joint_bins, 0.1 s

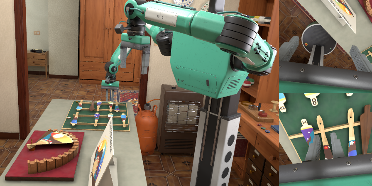R joints 56 119 -114 110 -93 33 -62, 107 -666 94, 1 -1 -100, 78 -63 1, 23. L joints 106 17 -86 99 107 -97 83, 498 -8 460, 0 0 -100, 0 -100 0, 110. Torso joints 752. Base. Camera 1213 806 672, -65 -70 -27, -74 66 7

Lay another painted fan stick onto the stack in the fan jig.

128 123 121 123 128 121 127 52 128 128 128 128 128 128 128 255 128 128 128 128
